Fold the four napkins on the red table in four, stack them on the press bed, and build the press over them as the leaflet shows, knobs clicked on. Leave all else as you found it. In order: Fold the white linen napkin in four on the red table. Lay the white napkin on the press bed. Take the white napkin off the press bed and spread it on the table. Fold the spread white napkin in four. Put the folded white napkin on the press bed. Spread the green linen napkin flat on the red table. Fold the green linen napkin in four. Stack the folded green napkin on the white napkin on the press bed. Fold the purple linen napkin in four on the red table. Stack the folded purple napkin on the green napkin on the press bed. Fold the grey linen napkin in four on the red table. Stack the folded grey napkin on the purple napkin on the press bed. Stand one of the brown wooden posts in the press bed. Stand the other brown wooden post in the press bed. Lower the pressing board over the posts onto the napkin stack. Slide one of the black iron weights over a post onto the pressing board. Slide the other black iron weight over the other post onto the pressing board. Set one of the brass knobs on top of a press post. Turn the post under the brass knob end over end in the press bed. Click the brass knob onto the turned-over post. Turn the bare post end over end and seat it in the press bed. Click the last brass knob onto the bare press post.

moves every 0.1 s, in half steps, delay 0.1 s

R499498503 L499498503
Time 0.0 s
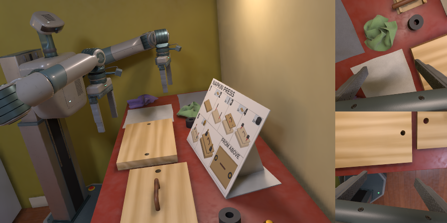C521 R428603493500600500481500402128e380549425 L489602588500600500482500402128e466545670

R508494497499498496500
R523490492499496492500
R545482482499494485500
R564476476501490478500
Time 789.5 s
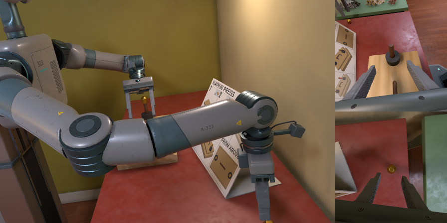C521 R545626380503600501479501402055e459558369 L462603499506571430400499491084e434569627

R502504499 L498498501499500498500
hold
hold
hold
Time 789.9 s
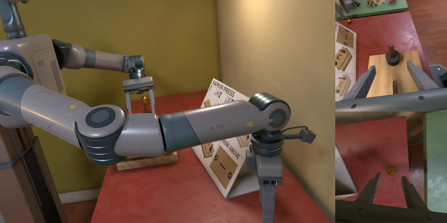C521 R546628379500600500478500402055e461558372 L462603499506571429400500491084e434569627

R500506500
R502516499500502500496
R504528499
R506536500499502498500
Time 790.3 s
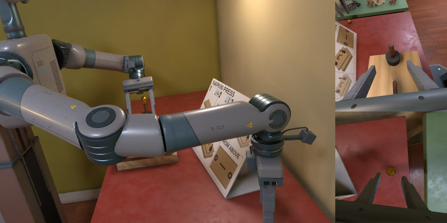C521 R547629379499600500477500403051e462558373 L462603499506571429400500491084e434569627

R504542499
R504544499499500498495
R502544499
R501538502
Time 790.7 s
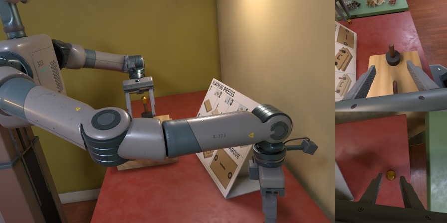C521 R548637379500600500477500403046e463562376 L462603499506571429400500491084e434569627

R498530501
R498522501
R496514501
hold
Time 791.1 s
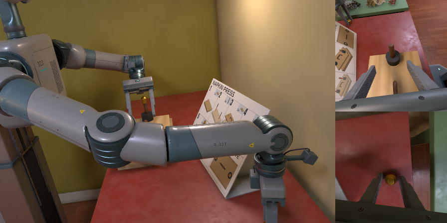C521 R548642379500600500477500403046e463564378 L462603499506571429400500491084e434569627

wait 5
R496496501
hold
hold
hold
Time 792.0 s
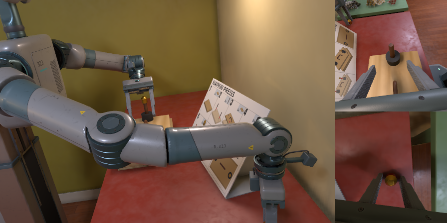C521 R548643379500600500477500403046e463564378 L462603499506571429400500491084e434569627

R498496501500500500460
R498496501500500500460
R498496501500500500470
hold
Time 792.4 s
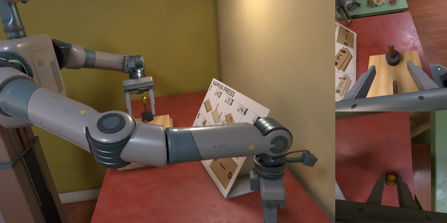C521 R548643379500600500477500403029e463564378 L462603499506571429400500491084e434569627

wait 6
R494476502e503484497
R494452500
R489424499
R484410501
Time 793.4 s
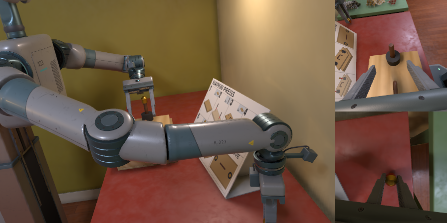C521 R548637379500600500477500403029e462561375 L462603499506571429400500491084e434569627

R470404504500502500500
R452408508
R430412511500504500500
R412418515501504502500
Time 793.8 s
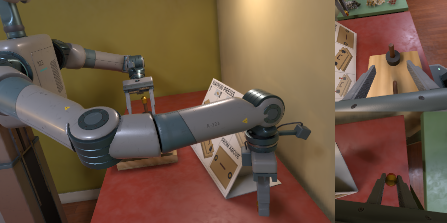C521 R542622380501600499476500403029e457556365 L462603499506571429400500491084e434569627

R398426518501504502500e440482425
R392432525501504502500e440484432
R395442528501506502500e446482440
R401450532
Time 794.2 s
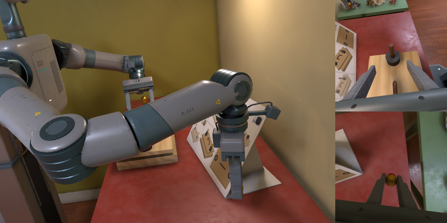C521 R525610383502600499473499404029e446553352 L462603499506571429400500491084e434569627

R408458540503506503500
R416462550503508503500
R420466562501508504500
R423468571501510502500
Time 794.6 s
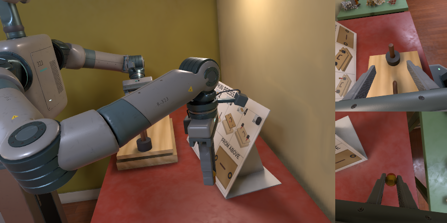C521 R511604390501600499469500405029e440552346 L462603499506571429400500491084e434569627

R423470584501508502500
R426470591501510502500e510488505
R426472599501508502500e522482514
R430476603501510502500e527476516
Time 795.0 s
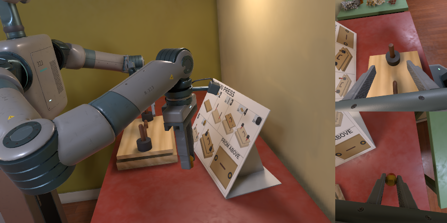C521 R499599404501600499464499407029e440550346 L462603499506571429400500491084e434569627

R431480606503508501500e533472522
R435484607503510501500e541478532
R439488606503510501500e545488539
R443492604501510502500e552486548
